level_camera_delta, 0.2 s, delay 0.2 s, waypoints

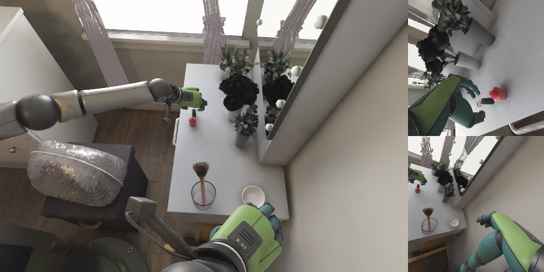R 57 428 51, 0 100 0, 74 0 67, 96, tips 15 -12 123, 21 106 124, 4 106 125, -13 107 122, -28 104 102. L -34 765 565, -2 92 40, -100 0 -5, 37, tips 15 -21 124, 24 -73 125, 6 -73 125, -10 -40 66, -21 -39 60. Camera 824, 1 87 49, 100 -2 0

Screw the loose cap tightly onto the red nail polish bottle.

R500500500 L504530498500500500500t500500500i500500500m500500500r500500500l500500500
